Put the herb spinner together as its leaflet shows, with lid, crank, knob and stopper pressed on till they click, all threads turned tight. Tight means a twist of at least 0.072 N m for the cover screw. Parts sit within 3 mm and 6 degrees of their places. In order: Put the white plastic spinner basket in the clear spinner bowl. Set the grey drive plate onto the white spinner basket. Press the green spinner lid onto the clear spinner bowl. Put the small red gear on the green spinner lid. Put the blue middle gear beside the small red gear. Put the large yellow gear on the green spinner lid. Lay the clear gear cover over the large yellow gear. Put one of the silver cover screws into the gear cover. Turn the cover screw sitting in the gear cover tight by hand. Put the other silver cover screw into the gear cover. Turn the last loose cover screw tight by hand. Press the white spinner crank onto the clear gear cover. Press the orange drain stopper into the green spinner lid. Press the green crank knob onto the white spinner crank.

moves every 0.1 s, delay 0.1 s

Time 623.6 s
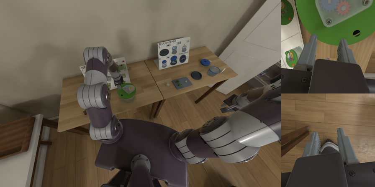C559 R637640308529594518554500416034e579538271 L450678375500600503514503401040e453566332

L449509483503496502500
L449509483502496503500
L449509483501496503500
L449510482501496503500
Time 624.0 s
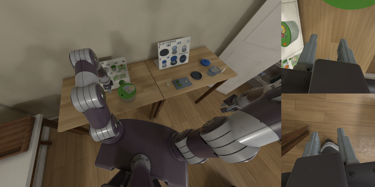C559 R637640308529594518554500416034e579538271 L428682368497600507520508402040e441566329

L449510482500496504500
L449509482499497503500
L449509482499497503500
L448509482499497503500
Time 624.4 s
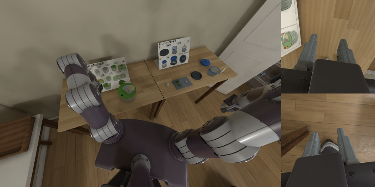C559 R637640308529594518554500416034e579538271 L405687361493600507525508403040e427570325

L449509482498498502500
L449510481497498501500
L449510482497498501500
L450509482497498500500
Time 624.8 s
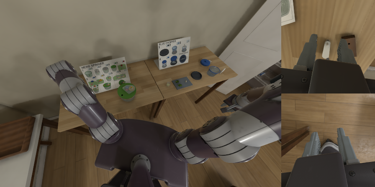C559 R637640308529594518554500416034e580538271 L383691353491600504528506404040e414577321

L451509482497498500500
L456513483497498500500
L467518487
L481521492499499501500
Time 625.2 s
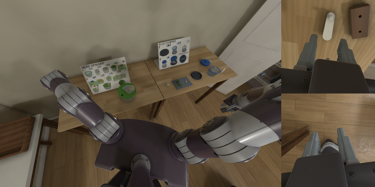C559 R637640308529594518554500416034e580538271 L362696346493600499531501405040e402588317

L491522496
L498516499
L500507500
hold
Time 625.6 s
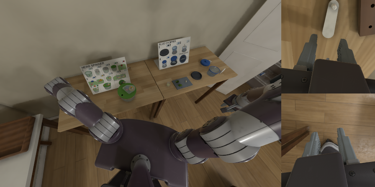C559 R637640308529594518554500416034e580538271 L356705344493600498532500405040e399597316

L501499499
hold
L501502500
L502508500
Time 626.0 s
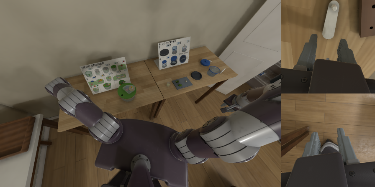C559 R637640308529594518554500416034e580538271 L356705344492600498532500405040e399598317

L503513500
L502514500
L501513499
L501512499
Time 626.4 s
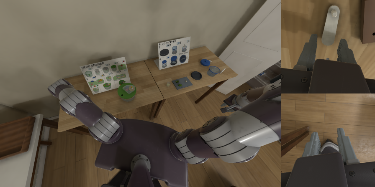C559 R637640308529594518554500416034e580538271 L357711344492600498532500405040e399602317

L501509498
L501503499
hold
hold
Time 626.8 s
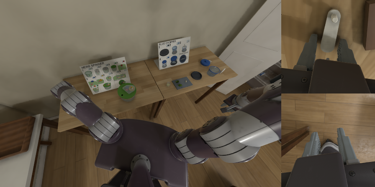C559 R637640308529594518554500416034e580538271 L357715344492600498532500405040e398606317

hold
L500499499500500500460
hold
hold
hold
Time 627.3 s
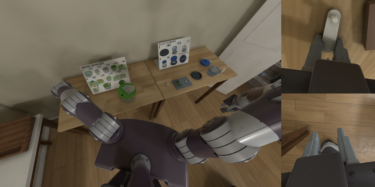C559 R637640308529594518554500416034e580538271 L357715344492600498532500405023e398606317

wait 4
L502498499
hold
hold
hold
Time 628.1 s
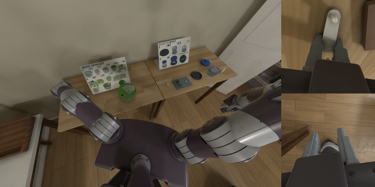C559 R637640308529594518554500416034e580538271 L357714344492600498532500405023e398605317

L502488500
L505476501
L516470504501500500500
L528470508502500501500
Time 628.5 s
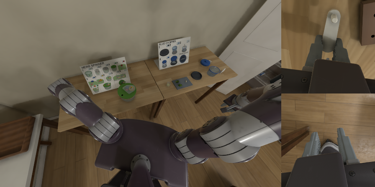C559 R637640308529594518554500416034e580538271 L359708345492600498532501405023e400601317

L538473512502499501500
L545477515502499500500
L547479515503500500500
L547479515503500500500
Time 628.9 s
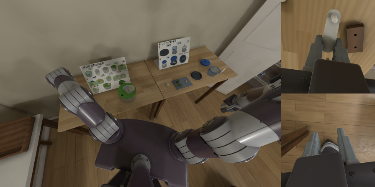C559 R637640308529594518554500416034e580538271 L376697351489599502533505406023e408585321

L547479515503500500500
L547479515504500499500
L547480515504499498500
L548481515503499498500
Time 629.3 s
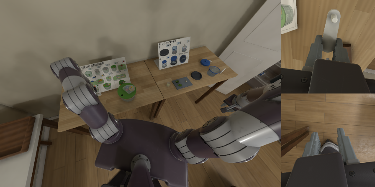C559 R637640308529594518554500416034e579538271 L396688357489599507533511406023e422573323

L549482514502500498500
L548483513502500497500
L549484513
L550486513501500497500
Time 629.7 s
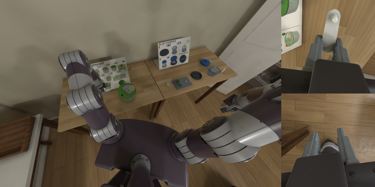C559 R637640308529594518554500416034e579538271 L417681364491599511534513407023e435565325

L551487512500499496500
L551488511499499495500
L550489511498500496500
L550490511497500496500
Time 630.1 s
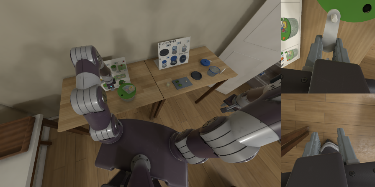C559 R637640308529594518554500416034e579538271 L440675369495599510536511407023e448561326

L552491510497499496500
L552492509497499497500
L551492510496500497500
L548494509496500498500
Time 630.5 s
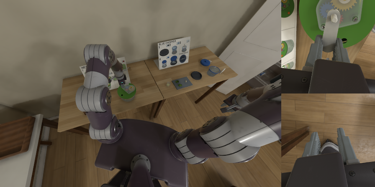C559 R637640308529594518554500416034e579538271 L462672374498600505537505407023e460560327

L539501507497499498500
L527510505
L514516502499500499500
L505518500
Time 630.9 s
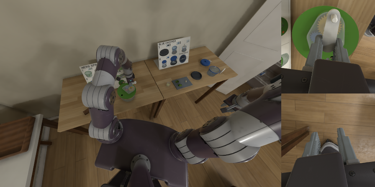C559 R637640308529594518554500416034e579538271 L477674377500600501538501407023e468564331

L500511499
L499503499
hold
hold
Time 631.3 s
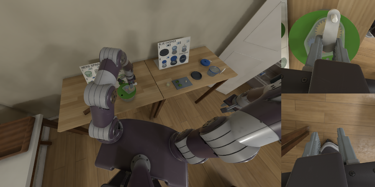C559 R637640308529594518554500416034e579538270 L478678377500600501538501407023e470567333

hold
hold
L498500500
hold
hold
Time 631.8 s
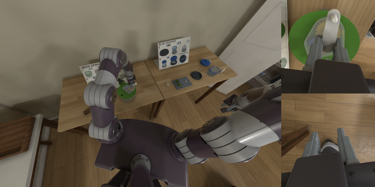C559 R637640308529594518554500416034e579538271 L478678377500600501538501407023e470568333

hold
L500500498
L500502498
L500503498
L500503499
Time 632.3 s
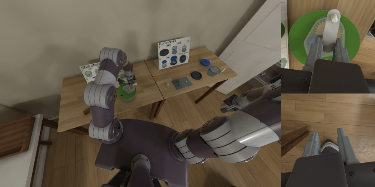C559 R637640308529594518554500416034e579538271 L478679377500600501538501407023e470568333

L499504499
L499504499
L499504499
L499504499
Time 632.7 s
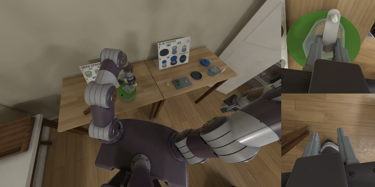C559 R637640308529594518554500416034e579538271 L478681377500600501538500407023e470569334

L499504499
L499503499
L499502499
hold
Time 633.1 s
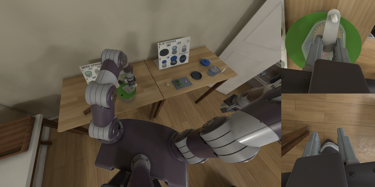C559 R637640308529594518554500416034e579538271 L478682377500600501538501407023e470570335

hold
hold
L499503499
L499504499
L499505499
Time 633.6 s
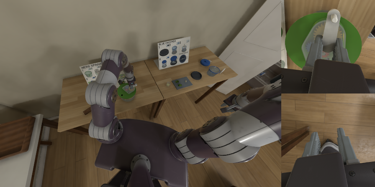C559 R637640308529594518554500416034e579538271 L478683377500600501538501407023e470571335

L499506499
L499507499
L499508499
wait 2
L499506499
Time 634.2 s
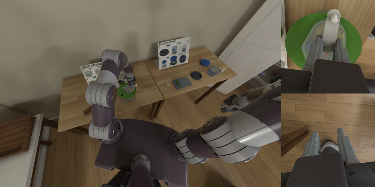C559 R637640308529594519554500416034e579538272 L478683378500600501538501407023e470571336

L499504499
L499502499
L499500499
hold
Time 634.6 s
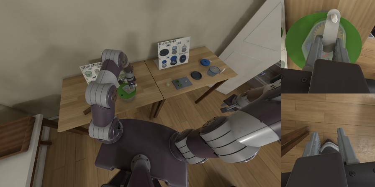C559 R637640308529594518554500416034e579538271 L478682377500600501538501407023e470571335

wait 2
L499502498
L499504498
L499506498
L499508498
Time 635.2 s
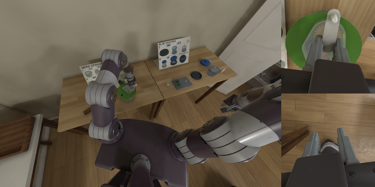C559 R637640308529594518554500416034e579538271 L478683377500600501538501407023e470571335

L499510498
L499511498
L499511499
hold
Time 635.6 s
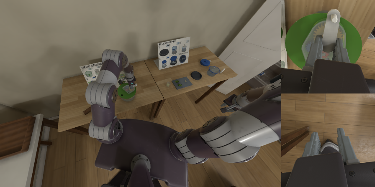C559 R637640308529594519554500416034e579538272 L478683378500600501538501407023e470571336

L499508498
L499505498
L499502499
L499499499
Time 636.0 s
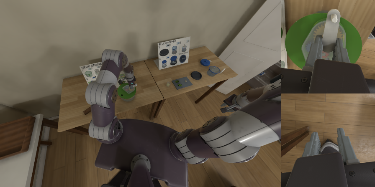C559 R637640308529594518554500416034e579538271 L478683377500600501538501407023e470571335

hold
hold
L499499498
hold
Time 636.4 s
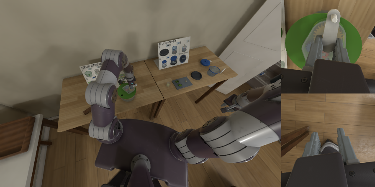C559 R637640308529594518554500416034e579538271 L478683377500600501538501407023e470571335

hold
L499499499500503500500
L499499499500505500500
L499499499500504500500
L499499499500504500500
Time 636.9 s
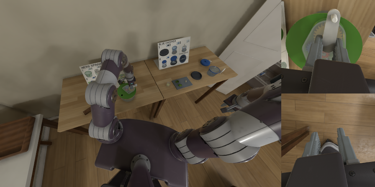C559 R637640308529594518554500416034e579538270 L478683377500600501534501406023e470571335

hold
hold
R490499506500497500503 L499499499500500500517
R479498515500494500500 L499497499
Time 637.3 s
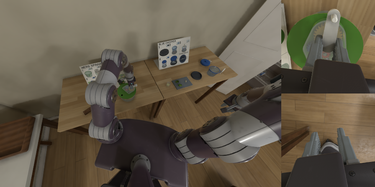C559 R637640308529594518554500416034e579538270 L478683377500600501531501405023e470571335

R469498523500492500500 L499487499
R463498529500489500500 L498476496501498500506
R460497530501488500500 L495472486503490499500
R459497531501488501500 L493472475506481498500
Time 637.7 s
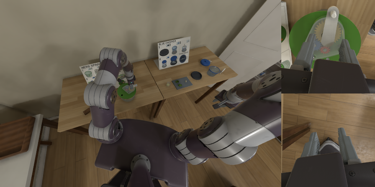C559 R625640317527594521564499423037e574537273 L478677376500600502532501405046e470566332

R458498531501488501500 L491476467508476497500
R457498531501488501500 L490480465508474496500
R458498531500488502500 L491486471506479496500
R458499533500488502500 L494490480504485497500
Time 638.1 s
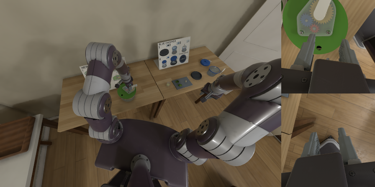C559 R610639330524594525575499433037e567536276 L475668366502599512557509419046e467553318

R458499534501489502500 L497495490502492499500
R458499532500489502500 L499499496500497500500
R458498532500488501500 L500500499
R458498531500488501500
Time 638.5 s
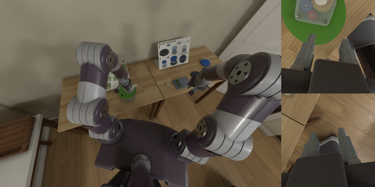C559 R589638345517594528586500449037e563537282 L473664359503598518572511432046e466549312

R460498529500489501500
R463499526500491501500
R471499521500493501500
R480499515500494501500
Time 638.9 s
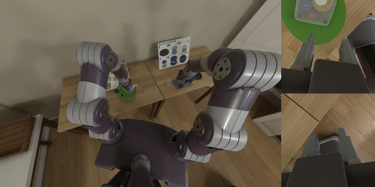C559 R572638358512595529593500463037e558540289 L473664359502598518572511432046e466549312

R489499507
hold
hold
R501499499
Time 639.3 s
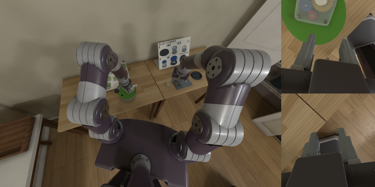C559 R567638363510595530595500468037e556541292 L473664358503598518572510432046e466549312

hold
hold
R499499500
hold
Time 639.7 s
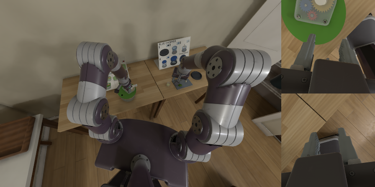C559 R567638363510595530595500468037e556541292 L473664359503598518572510432046e466549312

hold
hold
B502501502
B507506508
B513512516
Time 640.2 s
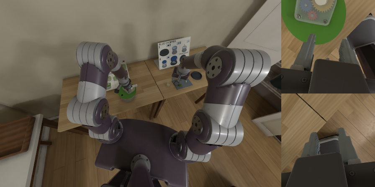C559 R567638363510595530595500468037e556541293 L473664359503598518572511432046e466549312

B520518524
B527524531
B533530538
B537534545
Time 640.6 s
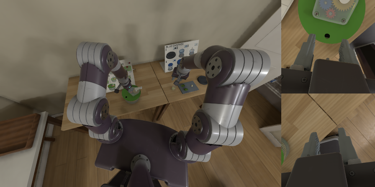C559 R566637364510595530595501468037e555541294 L473664359502598518572511432046e465549313

B541538551
B545542555
B548545557
B549546559
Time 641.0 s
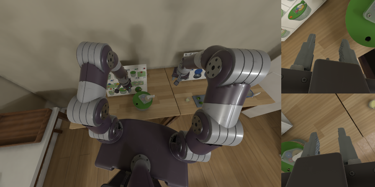C559 R566638363510595530595501468037e555541293 L473664359502598518572511432046e465549312

B549547560
B548546559
B547544557
B545542554
